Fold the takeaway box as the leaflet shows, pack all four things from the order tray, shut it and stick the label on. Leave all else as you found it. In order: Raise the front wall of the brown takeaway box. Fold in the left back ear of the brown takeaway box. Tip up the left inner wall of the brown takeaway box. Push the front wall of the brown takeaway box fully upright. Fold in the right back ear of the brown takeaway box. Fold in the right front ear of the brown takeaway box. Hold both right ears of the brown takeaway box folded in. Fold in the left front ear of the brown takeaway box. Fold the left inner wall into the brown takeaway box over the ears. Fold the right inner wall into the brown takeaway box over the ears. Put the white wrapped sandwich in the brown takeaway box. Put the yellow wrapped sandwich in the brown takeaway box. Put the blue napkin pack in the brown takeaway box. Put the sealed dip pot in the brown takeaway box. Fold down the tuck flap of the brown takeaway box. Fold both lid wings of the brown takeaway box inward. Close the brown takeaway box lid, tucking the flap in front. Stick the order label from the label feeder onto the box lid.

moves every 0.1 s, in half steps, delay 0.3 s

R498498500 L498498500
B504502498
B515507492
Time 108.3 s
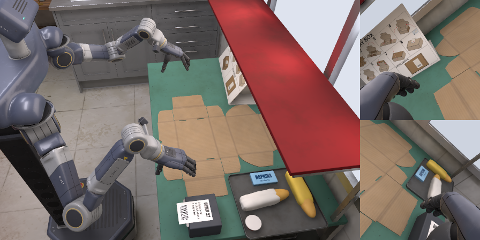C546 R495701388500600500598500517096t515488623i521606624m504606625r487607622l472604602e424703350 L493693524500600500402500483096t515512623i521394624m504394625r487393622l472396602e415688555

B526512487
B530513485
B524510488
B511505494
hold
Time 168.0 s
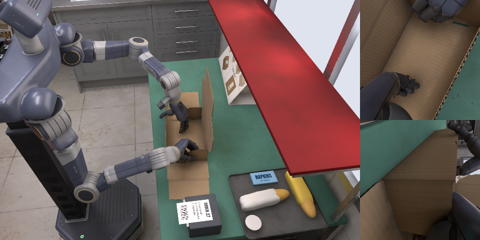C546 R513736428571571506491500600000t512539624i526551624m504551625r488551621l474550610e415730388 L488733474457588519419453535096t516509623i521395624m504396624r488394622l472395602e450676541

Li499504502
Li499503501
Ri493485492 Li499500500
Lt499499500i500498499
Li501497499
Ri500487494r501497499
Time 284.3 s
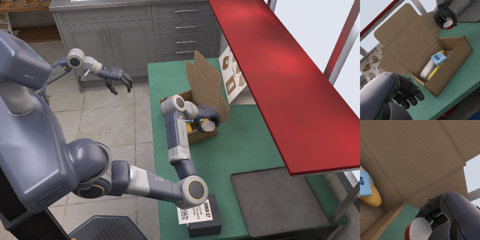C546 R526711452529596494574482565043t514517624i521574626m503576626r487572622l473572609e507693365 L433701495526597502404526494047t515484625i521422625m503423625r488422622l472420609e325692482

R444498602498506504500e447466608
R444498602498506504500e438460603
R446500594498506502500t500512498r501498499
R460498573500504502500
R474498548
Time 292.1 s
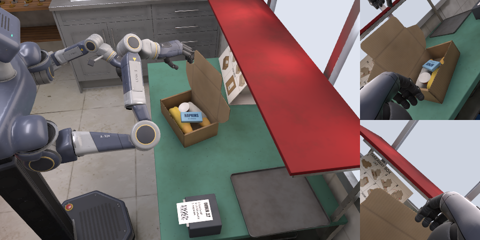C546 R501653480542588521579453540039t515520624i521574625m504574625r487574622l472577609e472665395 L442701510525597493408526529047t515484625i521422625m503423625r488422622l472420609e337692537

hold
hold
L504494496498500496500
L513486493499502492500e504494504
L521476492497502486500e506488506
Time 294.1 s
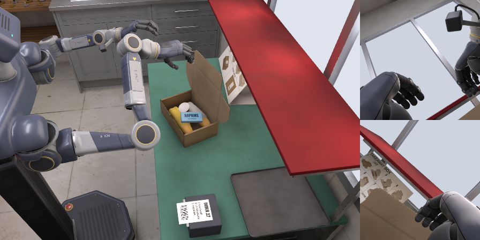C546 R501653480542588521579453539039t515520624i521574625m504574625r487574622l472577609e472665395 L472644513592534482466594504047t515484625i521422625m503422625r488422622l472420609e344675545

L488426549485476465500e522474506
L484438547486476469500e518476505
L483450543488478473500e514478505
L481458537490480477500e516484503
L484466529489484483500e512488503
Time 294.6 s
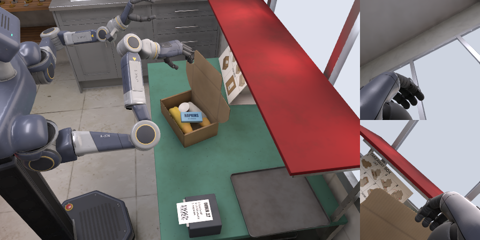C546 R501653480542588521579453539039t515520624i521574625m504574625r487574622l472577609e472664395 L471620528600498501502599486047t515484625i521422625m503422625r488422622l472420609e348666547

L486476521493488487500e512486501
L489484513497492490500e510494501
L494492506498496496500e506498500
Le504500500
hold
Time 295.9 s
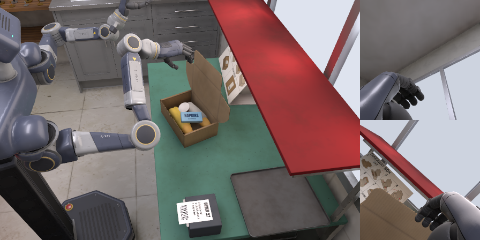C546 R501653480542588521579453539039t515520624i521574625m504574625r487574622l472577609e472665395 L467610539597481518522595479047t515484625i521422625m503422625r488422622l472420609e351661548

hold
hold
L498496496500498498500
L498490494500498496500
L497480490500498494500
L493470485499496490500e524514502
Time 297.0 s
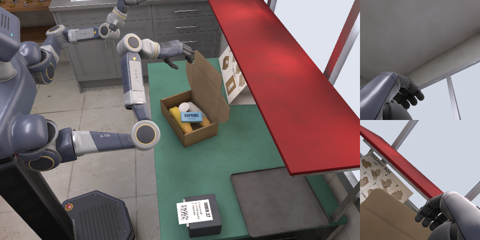C546 R501653480542588521579453539039t515520624i521574625m504574625r487574622l472577609e472664395 L465602537594473522532592478047t515484625i521422625m503422625r488422622l472420609e356664548

L473462508479482482500e572546484
L473474518473480486500e580550474
L476490528467480491500e583554464
L481512537460480499500e584556454
L491534543455482508500e582556446
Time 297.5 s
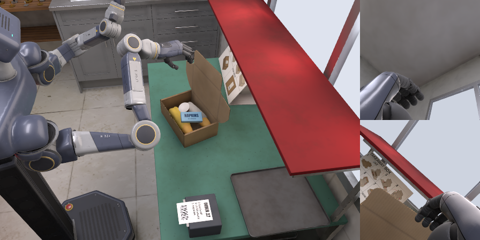C546 R501653480542588520579453539039t515520624i521574625m504574625r487574622l472577609e472665395 L458590539582463543551580470047t515484625i521422625m503422625r488422622l472420609e377677544

L502558546452486518500e579556438
L515580543452492526500e572556429
L527602534451500534500e567554419
L538620521453508542500e559552414
L548636506454514547500e549548412
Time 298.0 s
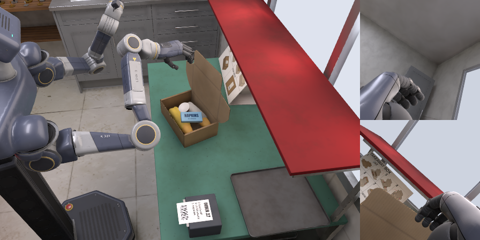C546 R501653479542588520579453539039t515520624i521574625m504574625r487574622l472577609e472665395 L457601551577491563550570449047t515484625i521422625m503422625r488422622l472420609e394689533

L551646488458522551500e539546409
L553654470464530553500e527544408
L548658454468536554500e517542407
L541662439470540552500e509538408
L532662424474546552500e501536414
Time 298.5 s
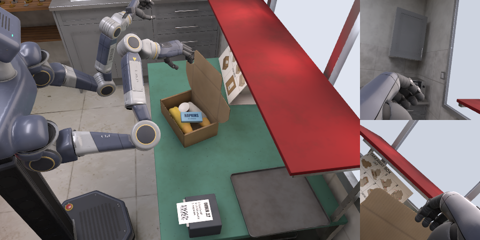C546 R501653479542588520579453539039t515520624i521574625m504574625r487574622l472577609e472664395 L469640553576548544513555418047t515484625i521422625m503422625r488422622l472420609e408703509

L525666410478556552500e490536421
L518662399480566549500e479532436
L513630407485566537500e474526470
L513578435488556523500e479514514
L511536467491540511500e484504545
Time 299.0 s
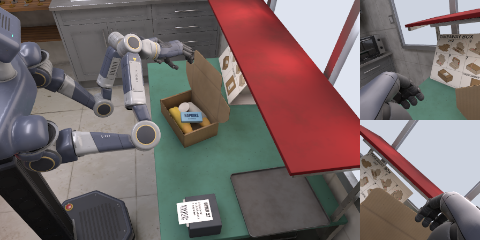C546 R501653479542588521579453539039t515520624i521574625m504574625r487574622l472577609e472665395 L478687531550586498452525416047t515484625i521422625m503422625r488422622l472420609e409714485

L507514489494526506500e486498555
L502510498494518506500e486496553
L500508502494514506500e486496547
L498510502494510504500e485496541
L496510502494508504500e485498535
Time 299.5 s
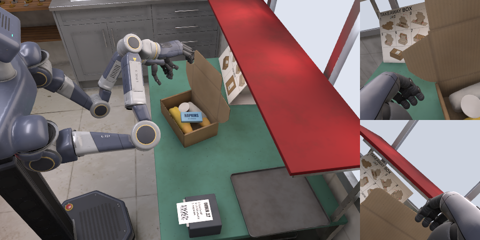C546 R501653479542588521579453539039t515520624i521574625m504574625r487574622l472577609e472665395 L480703518529592473419508441047t515484625i521422625m503422625r488422622l472420609e403718488

L494510502496506504500e488498527
L494508502496506504500e490498521
L494506502e493496515
L496502502498502502500e495498510
hold
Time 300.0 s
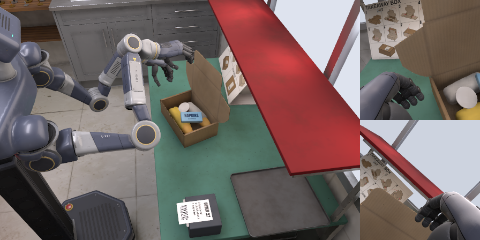C546 R501653479542588521579453539039t515520624i521574625m504574625r487574622l472577609e472665395 L479707518522592466414502448047t515484625i521422625m503422625r488422622l472420609e399718498

L498498498
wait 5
L498498500
hold
hold
R514498503 L498500500
R533498511
R559498521
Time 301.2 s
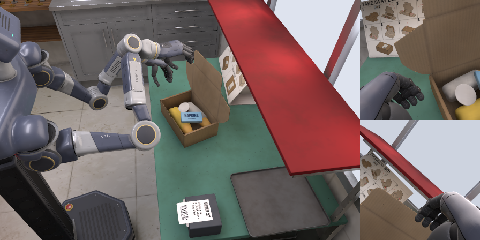C546 R501653479542588521579453539039t515520624i521574625m504574625r487574622l472577609e472665395 L479707519520591464414500450047t515484625i521422625m503422625r488422622l472420609e398717501

R578498528
R586498533
R582496533e494476522 L498498498
R564496523e494476520
R543496513e495488516
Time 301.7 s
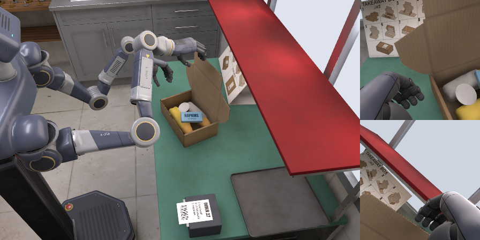C546 R516653485542589520579454540039t515520624i521574625m504574625r487574622l472577609e471663397 L479707519520591464414500450047t515484625i521422625m503422625r488422622l472420609e398717501

R520496506502500498500e495498512
Re500500506
hold
hold
hold
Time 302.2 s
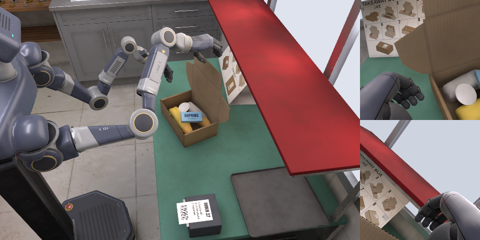C546 R529652490542589520579454539039t515520624i521574625m504574625r487574622l472577609e470659402 L479707519520591464414500450047t515484625i521422625m503422625r488422622l472420609e398717501

hold
R496498500
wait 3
R498508498t500504500i500496500m500495500r500495500l500495500 L504504494502500500500t500508500i500492500m501492500r500492500l500492500
R498522498r500494500 L513512489t500516500i500485500m501484500r500485500l501488499
R498538496i500496500m500495500r500494500l500495500 L527524482r500486500
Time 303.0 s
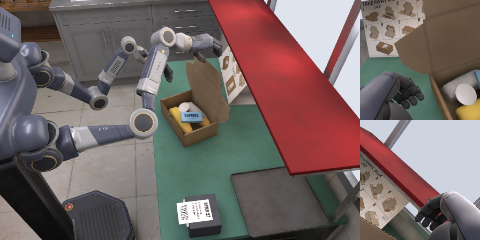C546 R528652490542588521579453539039t515520624i521574625m504574625r487574622l472577609e470659402 L479707519520591464414500450047t515484625i521422625m503422625r488422622l472420609e398717501

R498548496t500503500i500496500m500495500r500494500l500495500 L538532477
R498546498t500503500i500496500m500495500r500494500l500495500 L536536475l499497499
R498536498i500496500m500495500r500494500l500495500 L528536478i500499500l499497499
R496522498t500503500i500496500m500495500r500494500l500495500 L517532483
R496510498t500503500i500496500m500495500r500494500l500495500 L507524489
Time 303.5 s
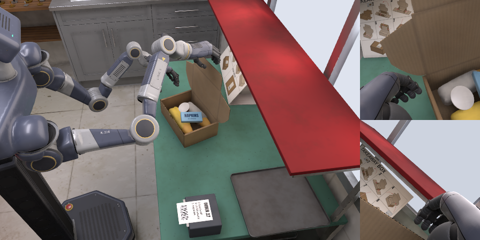C546 R528661490542588521579453539028t515525624i521568625m504567625r487566622l472570609e470664400 L486713515520592465413500450077t515499625i521408625m504407625r487407622l473408608e398718499

Rt500504500i500496500m500495500r500494500l500495500 L503516492
R498500498t500504500i500496500m500495500r500494500l500495500 L500512494
Rt500504500i500496500m500495500r500494499l500495500 L500514494t500499500
Rt500504500i500495500m500495500r500495499l500495500
Rt499504500i500495500m500495500l500495500 Lt500498500
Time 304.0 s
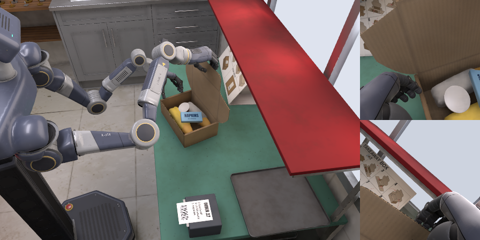C546 R528666490542588521579453539015t515530624i521562625m504558625r487556622l472561609e470668399 L489719512520591465414500450079t515501625i521407625m504407625r487407622l472405607e397720496

Rt499504500i500495500m500495500r500498500l500495500
Rt500499500i500495500r501500500l501500500 Lt499497500
Ri500495500
Rt501508498i499498499m501499499r500499500l501498499 Lt499496500
R502500496t501520494i499493497m501496498r500498499l500498499
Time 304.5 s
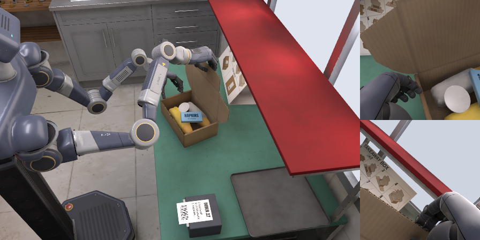C546 R528666490542588521579453540006t515533625i521555625m504551625r487552622l472556610e470668399 L489720512520591465413499450080t515501624i521407625m504407625r487407622l472405607e398719496

Rt503530488i499489494m501493496r500497498
Rt503530487i499488494m500492496r501495498l501497499 Lt499496501
Rt503529487i499488494m500491495 Lt499495501
Rr501496498
R496500494504502494500r500495498
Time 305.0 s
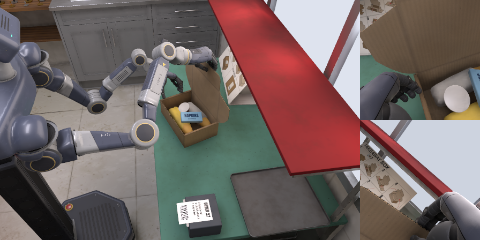C546 R528666490542588521579453540000t516536624i521550624m504550625r488552621l472557609e470668399 L489720512519591464413499450079t515501624i521407625m504407625r487407622l472405607e398719496

R489502489507502487500
R475508484512502479500r500496498 Lt499494501
R464516477516502469500e500556454
R456526472519502461500r501495498l500497499e494570445
R454538472521502458500e482586448 Lt499494501
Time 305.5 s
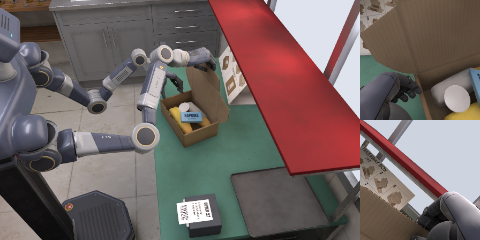C546 R526666489550583524574444537000t515537624i520550624m503550625r487552622l472557609e471673395 L489720512519591464413499450079t515501624i521407625m504407625r487407622l472405607e398719496

R460550475524502456500e472592454 L500512494
R468560479526502454500e461594457
R477566484525502458500t501513495i500493497m501494497r501497499l501498500e457586466
R483566489521502464500t500499500i500499500m500499500r500499500l500501500e460568477
R487558493514500475500t500497500i500501500m500501500r500502500l499504501 Lt499496500
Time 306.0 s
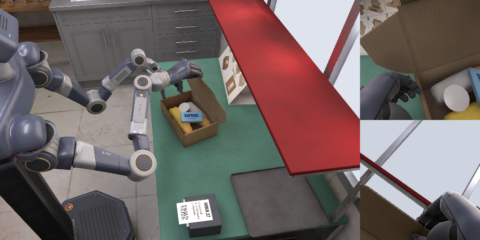C546 R515670483576554537548416525000t515539623i521551624m502551625r487552622l472557609e468689384 L489719512520591464413499450077t515498625i521407625m504407625r487407622l472405607e398719496

R491548493507500487500t500497500i500503500m500502500r500504500l499505500
R494542496502500496500t500499500i500500499m500500499r500502500l500503500
R496540498500500504500t500498500i500500499m500500499r500502500l500503500
R498538498497500508500t500491501i500509500m499511500r500507499l500508500
R502538500495500510500t500482500i500519500m500521499r500519500l499514500
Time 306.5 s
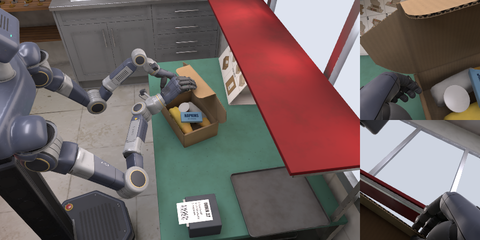C546 R510682481586527542524404512004t515536623i521555625m502555626r487555622l472559609e459705377 L489719512519591464413499450078t515500624i521407625m504407625r487407622l472405607e398719496

R506538500493500511500t500482500i499519499m502518498r500516500l500511500
R508536503493500511500t500491500i499518498m502515497r500510500l501511500
R508532503495500512500i499511499m504509498r501507499l501506500
R508528503495500510500m504505499r501504499
R502518500495500508500i501496501m502497501
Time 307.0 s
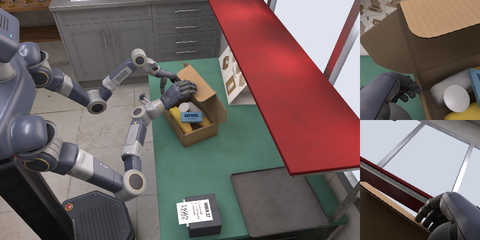C546 R510691481584534542530406515043t515518624i521576624m502576625r487573622l472573609e456708376 L489719512519591464413499450078t515500624i521407625m504407625r487407622l472405607e398719496

R492502495497500508500i501492502m500495502e502496498
R481480490i501490501m499493501r500497500e504494494 L498504500t500490500i500508500m500509500r500508500l500508502
R475458488498500506500i500492501m499491501r500497500e508492497 L494488506500498496500t500487500i500512500m500512500r500512500l500511502
R467444485495500508500i500492500m499492500e510490499 L484462523501496492500i500511500m500511500r500511500l500508501
R459440481493500509500m499496500e510486501 L468438546497492486500t500496500i500502500m500501500l500504500
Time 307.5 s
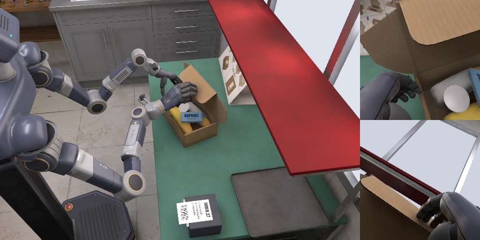C546 R510694480582540541536408517048t515518624i521580625m505582625r488579621l473578609e456708376 L489719512519591464413499450078t515500624i521407625m504407625r487407622l472405607e398719496

R456446468495500514500t500501500i500498499m500500499r500495501l500496500e509488493 L455424563494488479500t501487499i500507500m500504500l500502500
R460458451496498520500m500501500r499499501l500499500e504494478 L450422572492486475500t500499500i500502500m500501500
R483476430498496528500i500502500m500500501e499498456 L468428572488484473500t501491499i500507499m500505499r500506500l500506500
R513492409499494536500m500499500r500501500e494496427 L499438568482482473500t500499500i500503500m500503500r500503500l500504500
R536500395503492544500m500499500e489492409 L535446563476478474500i500504500m500505500r500505500l500505500
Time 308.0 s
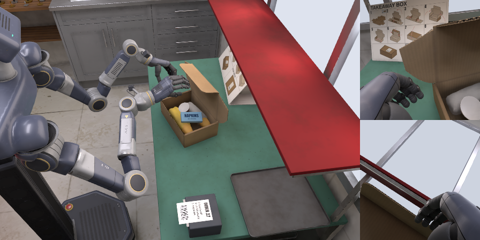C546 R499679472576551539547414521040t515519624i521572625m504575625r488573622l473575609e458706373 L482704525535586463418509443046t515482624i521421626m504419625r488419622l472417609e396718500

R545504389504490546500e486484403 L566454557472476476500m500504500
R552506396506490549500e489474409 L573464544474478480500t500492499i500504499m500501499
R565508409508492551500e494466425 L558474531479482484500t501481496i500509498m500503499
R582508424512494551500e502460448 L535484519489488489500t500498500i500502500m500501500
R597508437516496551500e512458471 Lt500507501i500497501
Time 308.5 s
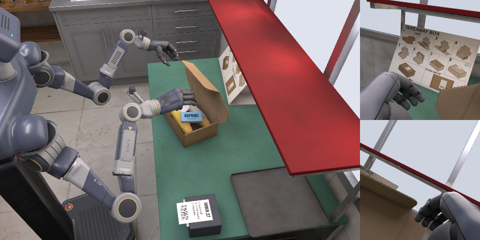C546 R506680448552573545572435524040t515519624i521574625m504574625r488575622l473577609e456704355 L491690540559568456432511427040t515481624i521426625m505425625r488424622l472423609e401713504

R602510452520500550500e520464496 L502500500
R601512470526502546500e525472516 L498500498500500500500
R594516497533508539500e527486536
R586520529538516531500e524500552 L498500500
R569522544534518523500
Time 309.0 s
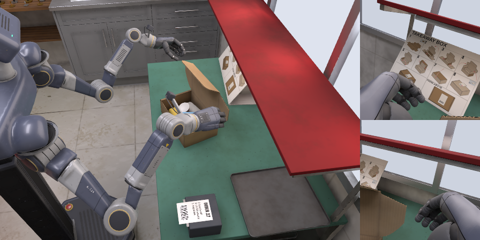C546 R529683431513581558594471520040t515519624i521574625m504574625r488575622l473577609e457694343 L498687544566561455438510422038t515479624i521427625m505426625r488425622l472423609e405710505

R547518540527514514500
R526512526517510507500
hold
R498500502502502500500
R496500500
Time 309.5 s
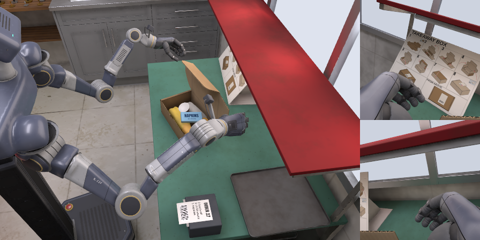C546 R549687438503562578599490504040t515519624i521574625m504574625r488575622l473577609e463693354 L498687544565561455438510422039t515480624i521426625m505426625r488425622l472423609e405710505

hold
hold
hold
R496498504
R494498504 L498498502
hold
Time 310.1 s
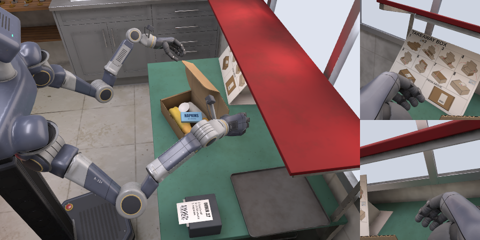C546 R549687439504560580600491502040t515519624i521574625m504574625r488575622l473577609e463694356 L498687544565561455438510422039t515480624i521426625m505426625r488425622l472423609e405710505

hold
hold
R506500506498500506500t500504500i500495500m500495500r500495500l500496500 L502500498498498506500t500496501i500505500m499504501r500506500l500505500
R511500517493498511500r500494500 L508500495493498511500
R504504530493498511500t500504500i500495500m500495500r500494500l500496500 L517504483493498511500t500496500i500505500m500504500r500506500l500505500
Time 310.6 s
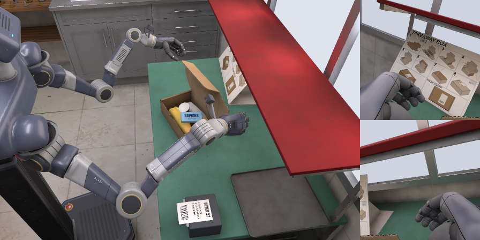C546 R549687440504560580600491502040t515519624i521574625m504574625r488575622l473577609e463694356 L498687544565561455438510422039t515480624i521426625m505426625r488425622l472423609e405710505

R495510540495498510500t500504500i500495500m500495500r500494500l500495500 L522512470495498510500t500495500i500505500m500505500r500506500l500505500
R485514543498498506500i500495500m500495500r500494500 L523514460498500506500t500495500i500505500m500505500r500506500l500505500
R479514540t499503500i500495500m500495500r500494500l500495500e503500516 L519514459i500505500m500505500r500506500l500505500
R479512532t499504500i500495500m500495500r500494500l500495500 L515512465t499495500i500505500m500505500r500506500l500505500
R482506525i500495500m500495500r500494500l500495500 L510508473t499495500i500505500m500505500r500506500l500505500
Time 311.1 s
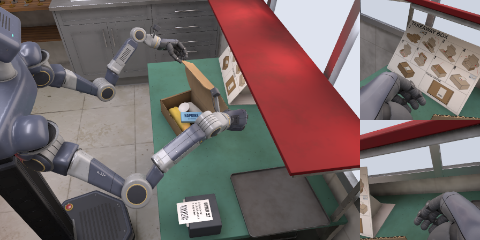C546 R550689447497564577600500504028t516524624i521567625m504567625r488566622l473570609e467689361 L502689540561564453439501421027t515474625i521433625m504432625r488433622l472430609e407707504

R489504515t500504500i500495500m500495500r500494500l500495500 L505506484t500495500i500505500m500505500r500506500l500505500
Rt500504500i500495500m500495500r500494500l500495500 Lt500495500i500505500m500505500r500506500l500505500
Rt500505500i500495500m500495500r500494500l500495500 L500500496t500494500i500505500m500505500r500501500l500505500
R496498500t500505500i500494500m500495500r500494499l500495500 Lt500494500i500506500m500505500l500505500
Rt500505500i500494500m500494500r500496499l500495500 Lt500494500i500506500m500506500l500505500
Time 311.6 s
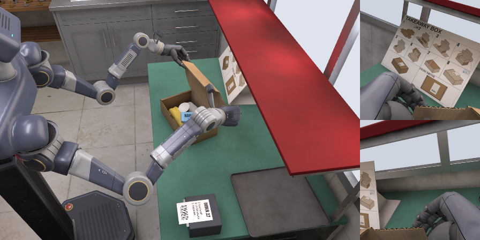C546 R546692454497564577600500504016t515529624i521559626m504559626r488557622l473563609e467690364 L506692533561564453439501421012t515467625i521441626m504439625r487442622l472438609e408709501

Rt500505500i500495500l500495500 Lt501495498i500503499m500502499r500501499l500506500
Rt500501500i500498499m500499499r500496500l500494500 Lt502484493i500507496m501505496r500503499
Rt501512496i499494497m500497497r500495500l500493500 Lt504473487i499512494m501508495r501504498
Rt503522491i499489495m500494496 Lt504471485i499513493m501510495
Rt504530486i499486493m500491495r501494497 Lt504473487i499514494
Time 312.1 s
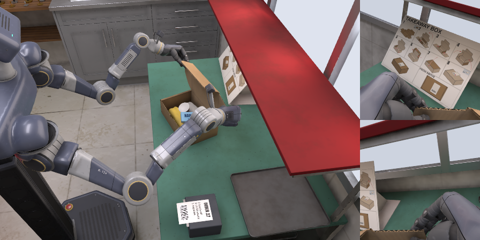C546 R546692453497564577600500504003t515534625i521552626m504553626r487553622l473555609e467690364 L506692533561565453439501421002t515462625i521448626m504443626r487443621l472446609e408709501

R494500502500504502500t503528487r502493497 L496496494498496500500i499514493
R488498501500514502500i499485493m501491496 L493496489498486502500
R478500498498526504500r502493497 L489496481498476504500i498515493r500503499
R466500499498538506500 L482496471498462506500
R456498505498546506500i497486494 L477496458498454504500
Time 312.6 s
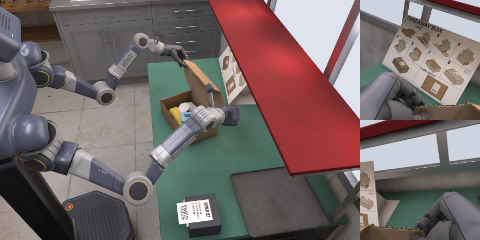C546 R546692454499565576600500501000t514537624i517549624m503552625r487551622l473549609e467690364 L505692533561565455441500420000t515459623i521448625m505444625r488444620l472448609e408709500

R445498510500544502500e497514518 L476496448500456500500
R439500515502538498500e496516522 L477498440502462498500
R438504521502532494500i498484492r501495498e496518530 L481502438504468496500
R439504529501526492500 L487504437504474494500i503517492r501501500
R445506538498520494500i499483491m501494497r500499500 L497504436504480496500
